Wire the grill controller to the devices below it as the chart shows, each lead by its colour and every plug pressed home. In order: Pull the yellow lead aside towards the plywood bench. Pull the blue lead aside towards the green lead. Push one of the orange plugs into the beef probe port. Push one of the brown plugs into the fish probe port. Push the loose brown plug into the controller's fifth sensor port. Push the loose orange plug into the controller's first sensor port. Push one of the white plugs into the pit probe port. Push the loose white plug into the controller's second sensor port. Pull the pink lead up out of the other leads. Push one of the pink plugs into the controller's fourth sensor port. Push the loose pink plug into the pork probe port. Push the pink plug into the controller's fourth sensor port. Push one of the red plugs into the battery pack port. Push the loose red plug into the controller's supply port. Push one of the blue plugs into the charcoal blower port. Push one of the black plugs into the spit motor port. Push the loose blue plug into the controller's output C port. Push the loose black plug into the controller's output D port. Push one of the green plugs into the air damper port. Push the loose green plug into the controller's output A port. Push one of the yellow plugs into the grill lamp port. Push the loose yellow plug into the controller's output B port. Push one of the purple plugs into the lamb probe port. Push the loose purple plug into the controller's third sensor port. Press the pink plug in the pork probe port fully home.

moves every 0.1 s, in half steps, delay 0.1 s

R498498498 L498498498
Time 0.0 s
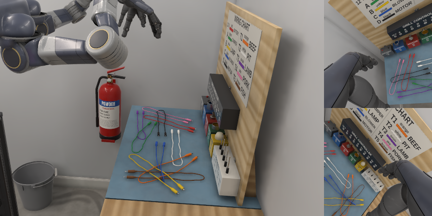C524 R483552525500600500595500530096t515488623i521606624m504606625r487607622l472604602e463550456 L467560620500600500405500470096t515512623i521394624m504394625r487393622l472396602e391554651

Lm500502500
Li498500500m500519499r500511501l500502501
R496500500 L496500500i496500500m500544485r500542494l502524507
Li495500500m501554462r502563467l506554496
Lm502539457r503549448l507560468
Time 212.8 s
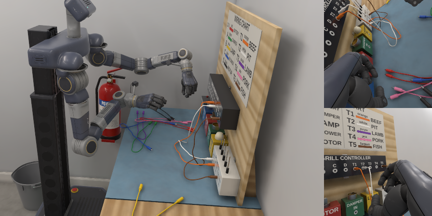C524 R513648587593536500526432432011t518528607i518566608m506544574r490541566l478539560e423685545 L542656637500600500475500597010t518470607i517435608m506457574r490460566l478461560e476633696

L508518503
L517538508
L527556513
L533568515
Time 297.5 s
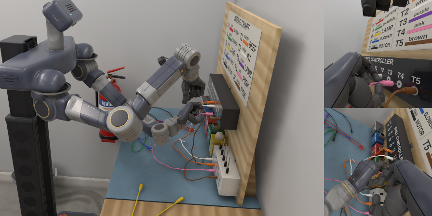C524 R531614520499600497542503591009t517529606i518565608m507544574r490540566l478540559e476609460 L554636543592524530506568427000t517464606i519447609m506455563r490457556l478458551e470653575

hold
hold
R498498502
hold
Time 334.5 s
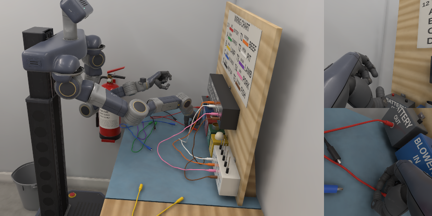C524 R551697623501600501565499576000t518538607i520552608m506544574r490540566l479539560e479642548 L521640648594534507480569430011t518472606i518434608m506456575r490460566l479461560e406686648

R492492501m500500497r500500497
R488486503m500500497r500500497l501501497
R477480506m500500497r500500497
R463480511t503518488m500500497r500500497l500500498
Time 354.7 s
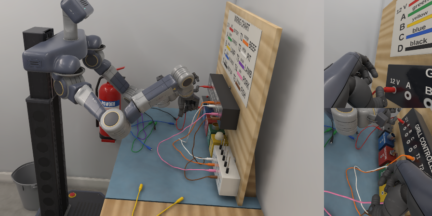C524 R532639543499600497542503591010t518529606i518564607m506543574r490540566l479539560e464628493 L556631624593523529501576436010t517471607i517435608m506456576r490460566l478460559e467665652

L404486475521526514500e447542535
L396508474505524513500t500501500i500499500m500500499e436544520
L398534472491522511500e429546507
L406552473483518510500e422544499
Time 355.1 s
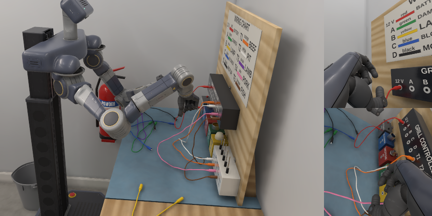C524 R531639543499600497542503591010t518529606i518564607m506543574r490540566l479539560e464628493 L535630618595529514483582446011t517471607i518435608m506456575r490460566l478460559e455673660

L418562478479514508500e416542494
L429564481477512506500e412536494
L445558485480508504500e418528492
L459544490486506503500e432518492
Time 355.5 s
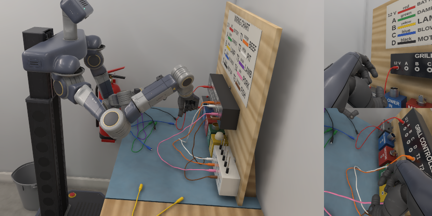C524 R531639543499600497542503591010t518529606i518564607m506543574r490540566l479539560e465628494 L518643612593536498471572437011t517472607i518434608m506456574r490460566l478460559e437682659

L476524494492504501500e460510494
L492508499
hold
hold
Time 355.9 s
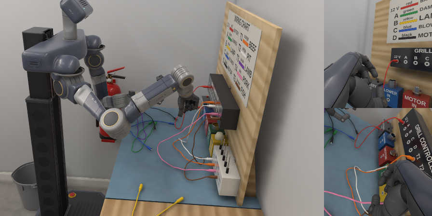C524 R531639543499600497542503591010t518529606i518564607m506543574r490540566l479539560e465628494 L514648611593536495470568434011t517472607i518434608m506456574r490460566l478460559e427685658

hold
hold
hold
hold
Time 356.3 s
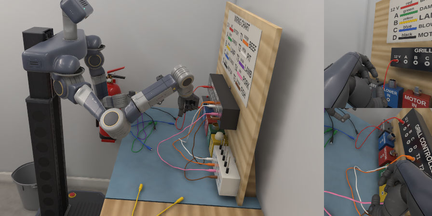C524 R531639543499600497542503591010t518529606i518564607m506543574r490540566l479539560e465628494 L514648611593536495469568434011t517472607i518434608m506456574r490460566l478460559e427685658

hold
hold
R498506524 L504494526500498500500
R495514550 L509488557500494500500
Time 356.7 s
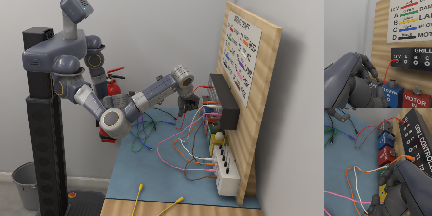C524 R532640544499600497542503591010t518529606i518564607m506543574r490540566l479539560e465628494 L514648611593536495469569434011t517472607i518434608m506456574r490460566l478460559e427685658

R495522574500498500500e516512524 L512484583500492498500
R496528590e521510530 L515480600498490496500
R497532600500498500500e525514538 L518478608498488496500
R496536606500496498500e526516547 L518478606500488496500e464498458
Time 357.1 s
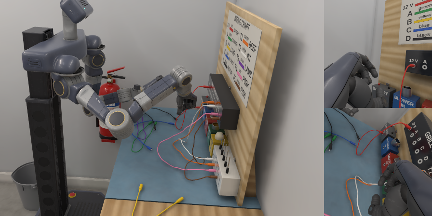C524 R531645561499600497541503591010t518529606i518564607m506543574r490540566l479539560e468630498 L518644630593536501475568432011t517472607i518434608m506456574r490460566l478460559e410687652

R498540608e525516551 L516484590500490496500e486498479
R498540610502498500500e525514553 L510488567500492496500
R496540608502496500500 L503492534
R496542606502496498500
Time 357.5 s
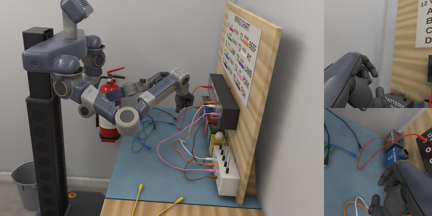C524 R531655588498600497538503593010t518529606i518564607m506543574r490540566l479539560e475634513 L521641648594533507481569430011t517472607i518434608m506456574r490460566l478460559e406686646

R498542604502496498500 L496498502
R498546604
R501550602502496498500e516508570
R503552599502494498500e512504569
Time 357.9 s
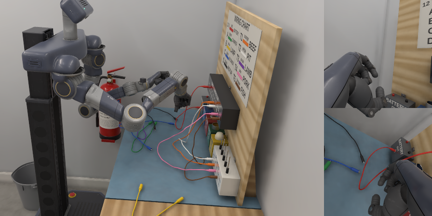C524 R531664608499600498535502593010t518529606i518564607m506543574r490540566l479539560e479636524 L521640648594533507481569430011t517472607i518434608m506456574r490460566l478460559e406686646

R504552585502494498500
R506550569502496498500
R508546543502496498500
R508536523
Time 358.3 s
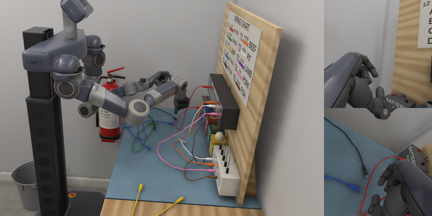C524 R533677626499600499531501595010t518529606i518564607m506543574r490540566l479539560e481638541 L521641648594533507481569430011t517472607i518434608m506456574r490460566l478460559e405686645

R505520509 L498498498
hold
hold
hold
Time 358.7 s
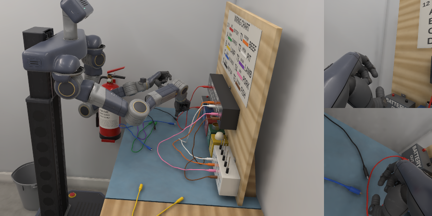C524 R534680627500600499531501595010t518529606i518564607m506543574r490540566l479539560e480639543 L521640648594533507481569430011t517472607i518434608m506456574r490460566l478460559e406686646

hold
hold
R498498496 L498500498
hold
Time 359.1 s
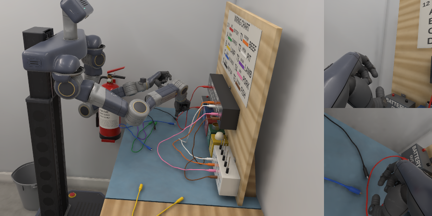C524 R534680627500600499531501595010t518529606i518564607m506543574r490540566l479539560e480639542 L521640648594533507481569430011t517472607i518434608m506456574r490460566l478460559e406686646

hold
hold
hold
R488508503
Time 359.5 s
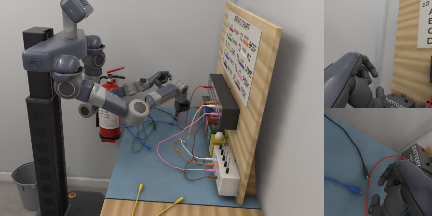C524 R534680627500600500531501595010t518529606i518564607m506543574r490540566l479539560e480639542 L521641648594533507481569430011t517472607i518434608m506456574r490460566l478460559e406686646

R477522506
R473536508502500498500
R475546506
R484550504e490520497
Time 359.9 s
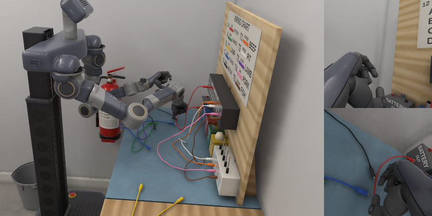C524 R529687629500600500531500595010t518529606i518564607m506543574r490540566l479539560e478645541 L521641648594533507481569430011t517472607i518434608m506456574r490460566l478460559e406686646

R490546503
R494536499
R496526500
R498518498
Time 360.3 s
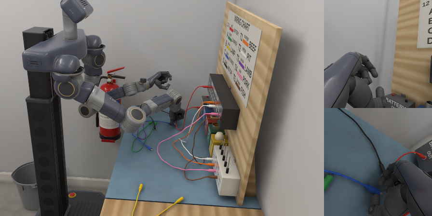C524 R528695629500600500531500595010t518529606i518564607m506543574r490540566l479539560e477647541 L521641648594533507481569430011t517472607i518434608m506456574r490460566l478460559e406686646

R498512500
hold
hold
Rt499504500i500496500
Rt499505500
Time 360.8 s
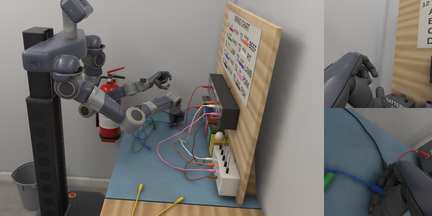C524 R528698629500600500531500595010t518529606i518564607m506543574r490540566l479539560e476648541 L521641648594533507481569430011t517472607i518434608m506456574r490460566l478460559e406686646

Ri501495500
Rt500503500i500495500
Ri500495500
R498500498t501502500i499500500
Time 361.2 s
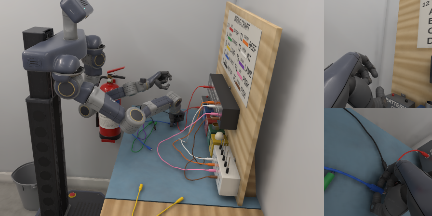C524 R528698629500600500531500595002t517534606i518559608m506543574r490540566l479539560e476648541 L521641648594533507481569430011t517472607i518434608m506456574r490460566l478460559e406686646

Rt501504497i501494497m500500499r500500499l500500499
Rt501511494i502488494m500500497r500500497l500500497
Rt502515490i504484490
Rt502515491i503485491m500500497r500500497l501500497
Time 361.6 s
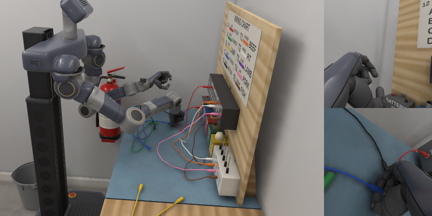C524 R528698629500600500531499595000t518536605i519557607m506543572r490540564l479539558e476648541 L521641648594533507481569430011t517472607i518434608m506456574r490460566l478460559e406686646

Rt502515492i503485491m500500497r500500497
Rm500500497r500500497l501501498
Ri503484491m501500497r500500497l500500498
Rm501500497r500500497l500500498
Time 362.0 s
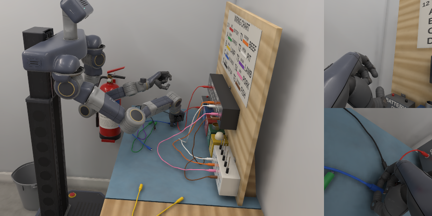C524 R528698629500600500531499595000t518536605i519557607m506543568r490540561l479539555e476648541 L521641648594533507481569430011t517472607i518434608m506456574r490460566l478460559e406686646

hold
Rt502515491m500500497r500501498l500501498
hold
hold
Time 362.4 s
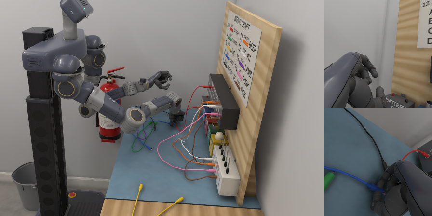C524 R528698629500600500531499595000t518536605i519556608m507543565r491540558l479540553e476648541 L521641648594533507481569430011t517472607i518434608m506456574r490460566l478460559e406686646

Rm500501499r499501499l500501499
R498496500
R496484500
R492470497m500501499r500501499
R489454493
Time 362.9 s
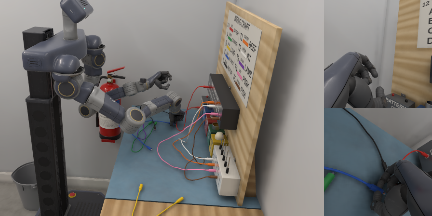C524 R528695629500600500531500595000t518536605i519556608m507544563r490541557l478541551e476647540 L522641648594533507481569430011t517472607i518434608m506456574r490460566l478460559e406686646

R485440487498500500500
R488428479498502502500
R491420467498502502500e513466469 L497500494
R496416451498504502500 L492504475500504502500
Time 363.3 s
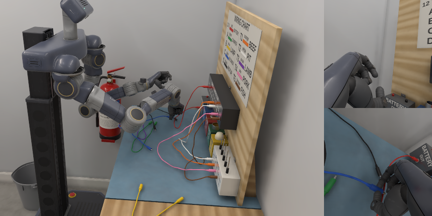C524 R526682625500600499532500595000t518536605i519556608m507545562r490542556l478541551e478642535 L521641648594533507481569430011t517472607i518434608m506456574r490460566l478460559e406686646

R504416440498504502500 L490508455500508502500
R510424437498506502500 L486512434500508502500
R516434439498506502500 L486516418500506502500
R523446448498508502500 L484518410500506502500
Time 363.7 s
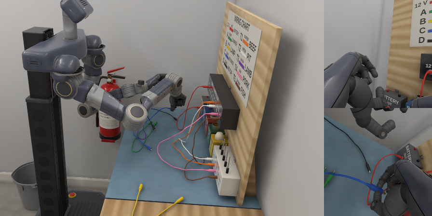C524 R527666614500600498535502594000t518536605i519556608m507545562r490542556l478541551e479638528 L520642639594535503477569431011t517472607i518434608m506456574r490460566l478460559e405686646

R525458464498508502500 L484518408500508502500
R523474490498508502500 L484516416500508502500
R519484508498506500500 L486512430500506502500
L489508449500506504500e556490505
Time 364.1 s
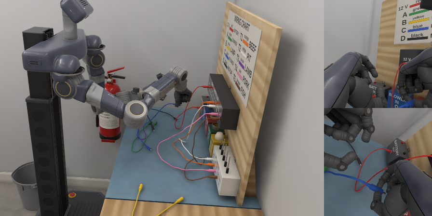C524 R532657606498600497540503591000t518536605i519556608m507545562r490542556l478541551e480632526 L516646619594535498473568432011t517472607i518434608m506456574r490460566l478460559e422686658

R500496502 L491506465500506504500e534494501
Re502494498 L494504481e514498501
L499500494500502500500e504500500
Le502500502
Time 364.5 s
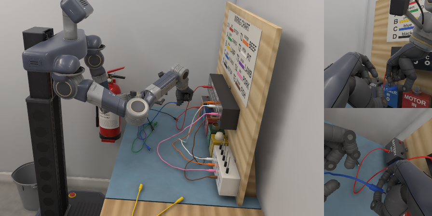C524 R533656607499600496541504591000t518536605i519556608m507545562r490542556l478541551e481631527 L515648610593537495469568433011t517472607i518434608m506456574r490460566l478460559e430684659

L498498502
hold
hold
hold
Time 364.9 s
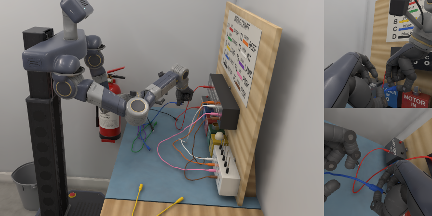C524 R534656607499600496541504591000t518536605i519556608m507545562r490542556l478541551e481630527 L515648610593537494469568433011t517472607i518434608m506456574r490460566l478460559e430684659

L508506499498500498500
L520512500496498496500
L530516499494496495500
L536520499491494493500
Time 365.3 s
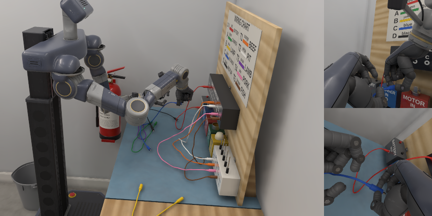C524 R534656607499600496541504591000t518536605i519556608m507545562r490542556l478541551e481631527 L519650610594535495472567431011t517472607i518434608m506456574r490460566l478460559e433683659

L538520500492494495500
L534518501494496497500
L526514502e522492504
L518510504
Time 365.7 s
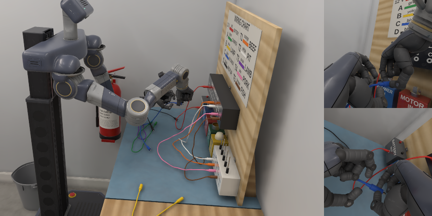C524 R534656607499600497541504591000t518536605i519556608m507545562r490542556l478541551e481631527 L527654610595532496476564427011t517472607i518434608m506456574r490460566l478460559e439682659

L508506505
hold
hold
Lt500496500i500504500
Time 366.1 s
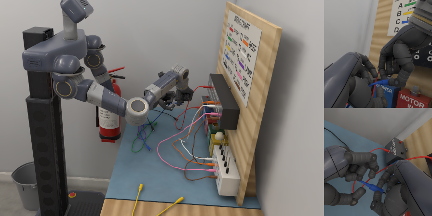C524 R534656607499600496541504591000t518536605i519556608m507545562r490542556l478541551e481630527 L528655611595532496476564427011t517472607i518434608m506456574r490460566l478460559e439682659

Lt500495500i500505500
Li501505500
Li501505500
Lt500499500i501505500
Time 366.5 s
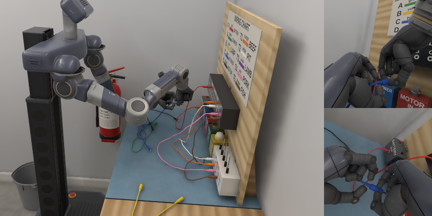C524 R534656607499600496541504591000t518536605i519556608m507545562r490542556l478541551e481631527 L528655611595532496475564427004t517467607i518439608m506456574r490460566l478460559e439682659

Lt500498500i500505500
Lt500497500i500505500
Lt500497500i500505500
Lt500497500i501505499
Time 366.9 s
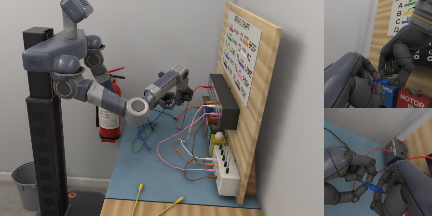C524 R534656607499600496541504591000t518536605i519556608m507545562r490542556l478541551e481631527 L528655611595532496475564427000t517465607i519445608m506456574r490460566l478460559e439682659

Lt500501499i500501499
Lt501493496i502508495m500500499r500500499l501500499
Lt502486491i503514490m500500497r500500497l501500498
Rt501512494i502487493r500501500 Lt503481488i504518487m500500497l501500497
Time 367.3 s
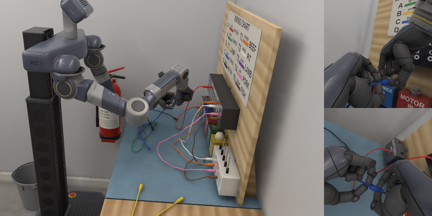C524 R534657607499600496541504591000t518536605i519556608m507545562r490542556l478541551e481631527 L528655611595532496476564427000t518464606i520447608m506456573r490460565l479460558e439682659

Rt500504498i501495498 Lm500500497r500500497
Rt500499500i499500500r500499500 Lm500500497r500500497l500500498
Rt500498500i498502499r500499500 Lm500500497r500500497l500500498
Rt500497501i499503499 Lt502485491i503515490m500500497r500500497l500499498
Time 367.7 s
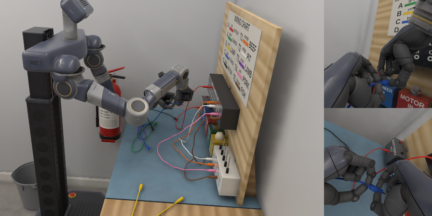C524 R534656607499600497541504591001t518535606i519558609m507545562r490542556l478541551e481631527 L528655611595532496476564427000t517464606i519447608m507456569r490460561l479460555e439682659

Rt500496501i499504499 Lt501489494i502511493m500500497r500500497l500499498
Rt500494500i499506500m500499505r500499504l500500503 Lt501491495i502510494m500500497l500499498
Rm500498507l500499503 Lm500500497r500499497l500499498
Rt500499500m500498508r500499507l500499504 Lt501490495m500500497l500499498
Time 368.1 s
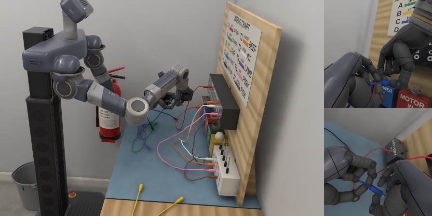C524 R534656607499600497541504591009t518529606i518563608m507544565r490541559l478541553e481630527 L528655611595532496475564427000t517464607i520448609m507456566r490460558l478459553e439682659

Rt500501500m499500506l501498504
R498496500m499501505r500500504l500500503 Lm500499498r499499499
R498482500m500501503l500500502
R498464496r500500502l500500502 L498500502
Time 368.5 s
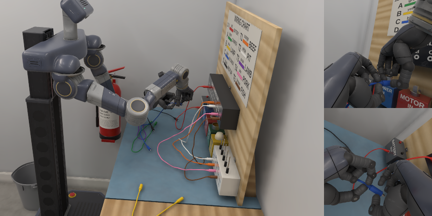C524 R534656607499600496541504591010t518529606i518565608m506543573r490540565l478540557e481630527 L528655611595532496476564427000t517464607i519448609m507455563r490458556l478458551e439682659

R497446486l501499502 L499506510498498500500
R496438474 L498514522496496500500
R496444457 L498526538492494501500t502489494i502511493r500499500
R497456447e495478467 L501536550488492503500
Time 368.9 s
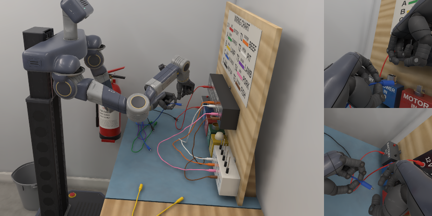C524 R533644603499600497541504591010t518529606i518565608m506544574r490540566l479539559e482626526 L529658614595532497477563425000t517464607i519448609m507455562r490458556l478458551e437682659

R497470447 L506546561484488504500i502511492
R498484458 L514556568478484504500t502488494e476506504
R498494476 L524558567475480506500
L533554557473478506500
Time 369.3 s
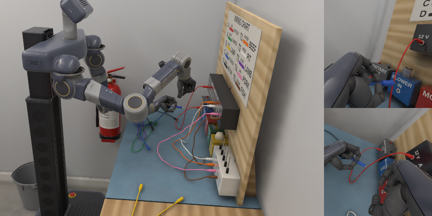C524 R533639593499600497542503591010t518529606i518565608m506544574r490540566l479539559e481623519 L531669628594535502483550415000t517464607i520448609m507455562r490457556l478458551e428684660

L542548540471480505500
L548542527473480508500
L555534513473478508500
L558526501473480508500i502512492
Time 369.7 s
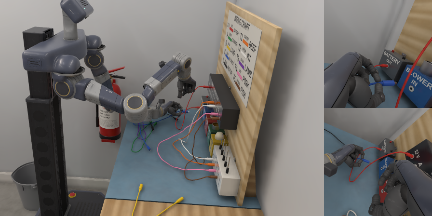C524 R533639593499600497541504591010t518529606i518565608m506544574r490540566l479539559e481623519 L542680637591540509496531405000t517464607i520448609m507455562r490457556l478458551e437682660

L557518493479486506500t502488493e578464477
L553514489486490503500t502487493i502513491
L545508490
L533504493
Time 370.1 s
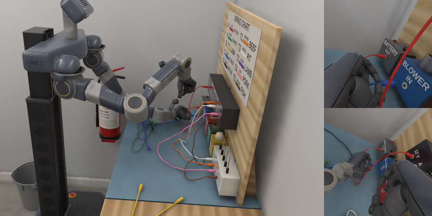C524 R533639593499600497541504591010t518529606i518565608m506544574r490540566l479539559e481623519 L556684635589544513505518402000t517464607i519448609m507455562r490457556l478458551e456674654

L516502496500500502500
hold
hold
hold
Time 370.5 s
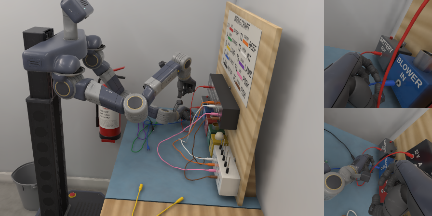C524 R533639593499600497541504591010t518529606i518565608m506544574r490540566l479539559e481623519 L558685634588545513505518402000t517464607i520448609m507455562r490457556l478458551e458672653

L498498502t502486492i502514490
Lt502485492
L500500502t502485491
L504502502i503515489
L508502503t503484490
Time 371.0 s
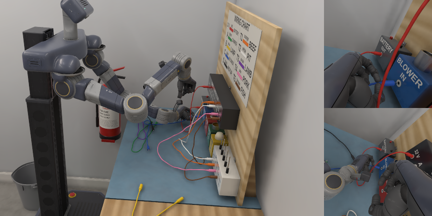C524 R533639593499600497541504591010t518529606i518565608m506544574r490540566l479539559e481623519 L558685634588545513505518402000t517463607i520448609m507455562r490457556l478458551e458672653

L508502503i503516488
L508500503
L506498501
L504494498
